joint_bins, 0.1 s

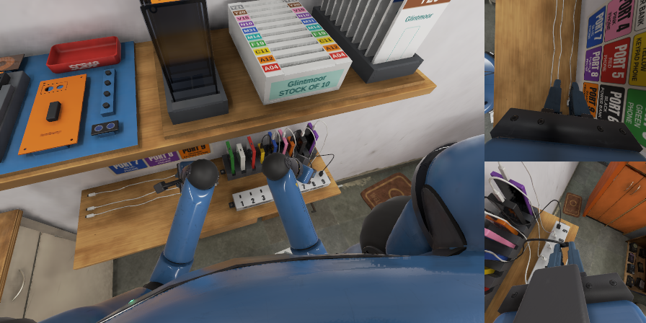R joints -7 -11 130 -48 -109 41, 366 -337 193, 12 -70 -71, -83 -46 32, 15. L joints -37 4 121 -38 -111 -71, 453 93 202, 45 38 -81, 89 -10 45, 20. Torso joints 819. Base. Camera 96 -19 839, 50 -14 -86, -27 -96 0

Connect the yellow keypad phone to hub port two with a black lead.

125 129 130 134 127 153 0 138 124 127 124 129 99 54 128 128 128 128
